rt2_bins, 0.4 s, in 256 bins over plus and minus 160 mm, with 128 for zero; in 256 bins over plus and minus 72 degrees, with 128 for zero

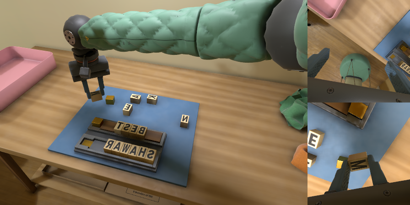R 819 -139 887, -1 0 -100, -27 96 0, 35. L 754 116 1126, 0 0 -100, 0 -100 0, 110. Camera 271 -253 1305, 74 -12 -66, -15 -99 1

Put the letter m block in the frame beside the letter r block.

0 113 126 128 128 128 103 198 128 128 128 128 128 128 0
